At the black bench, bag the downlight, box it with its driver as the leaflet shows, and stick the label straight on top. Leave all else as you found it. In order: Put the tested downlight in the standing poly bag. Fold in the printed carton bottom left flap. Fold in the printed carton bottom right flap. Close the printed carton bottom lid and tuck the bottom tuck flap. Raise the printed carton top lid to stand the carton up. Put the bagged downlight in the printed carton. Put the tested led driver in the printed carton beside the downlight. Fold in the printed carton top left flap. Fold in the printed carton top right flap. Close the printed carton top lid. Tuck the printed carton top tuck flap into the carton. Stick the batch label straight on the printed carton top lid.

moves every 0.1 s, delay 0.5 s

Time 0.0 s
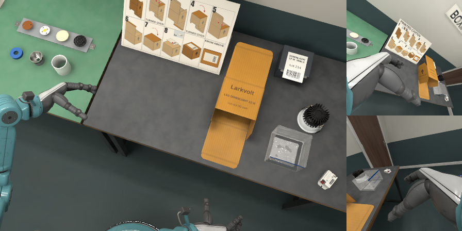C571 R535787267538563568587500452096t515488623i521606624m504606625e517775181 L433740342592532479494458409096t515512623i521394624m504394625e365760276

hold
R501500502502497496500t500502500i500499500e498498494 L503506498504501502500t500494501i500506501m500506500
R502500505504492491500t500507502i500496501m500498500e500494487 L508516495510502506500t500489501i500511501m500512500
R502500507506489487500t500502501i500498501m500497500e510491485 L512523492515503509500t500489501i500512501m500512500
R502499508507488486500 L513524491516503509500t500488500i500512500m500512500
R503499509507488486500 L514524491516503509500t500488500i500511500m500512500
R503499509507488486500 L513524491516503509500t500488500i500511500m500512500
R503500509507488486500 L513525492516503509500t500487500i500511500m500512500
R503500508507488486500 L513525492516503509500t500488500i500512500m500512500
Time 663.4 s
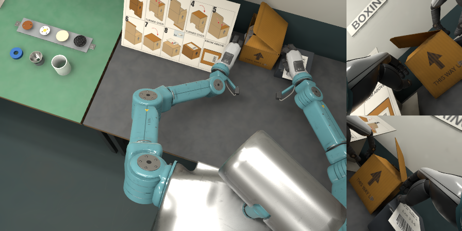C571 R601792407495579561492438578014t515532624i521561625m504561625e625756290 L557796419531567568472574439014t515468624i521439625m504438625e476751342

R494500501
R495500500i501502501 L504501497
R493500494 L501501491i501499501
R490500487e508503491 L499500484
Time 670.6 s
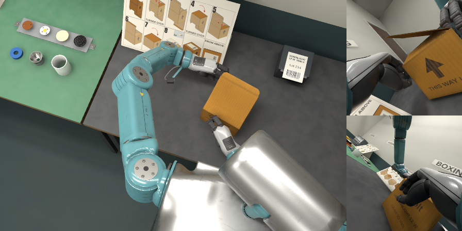C571 R530795340470569566471428563014t515532624i521562625m505561625e608781247 L540794385563576484426565516015t515468624i521438625m504438625e467729352

R511499506499492500500m496519504 L492503487502493500500i502501500
R509499507499495500500 L495503488502495500500
R505498504499498500500 L499503492
R502498501 L502503497
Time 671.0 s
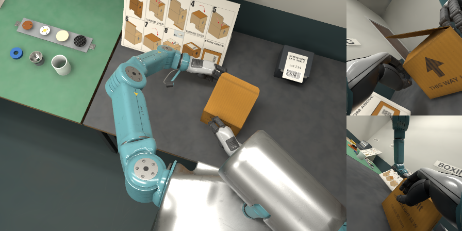C571 R532796339464569563465428560015t515532624i521562625m504562626e615779249 L537794384564577490424564509015t515468624i521439625m504438625e459727351

R499499498499500500500m497517503 L505503501
R497500495m498513502 L505502505i501500500
R496500490m499507501e501500497 L505501510
R495500487m501497500 L505500513i499499500
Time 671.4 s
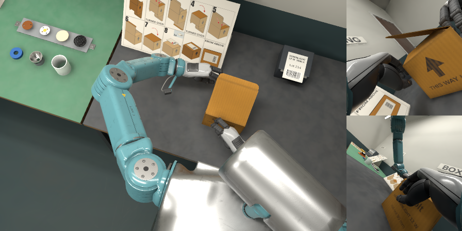C571 R535795337458569559460428556015t515532624i521562625m504563626e622776251 L535795384564577497423564501014t515468624i522439625m504438625e453726349

R497500491m503486497 L503500509i498499500
Rm503484496
L500501501
hold
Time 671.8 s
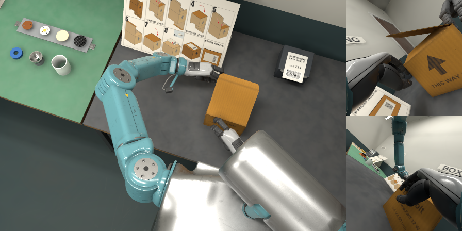C571 R533795335458569559460428556023t515532624i521562625m501579629e622776250 L537795386564577496423564503014t515468624i523440625m504438625e457728350

hold
Rm500499500
hold
hold
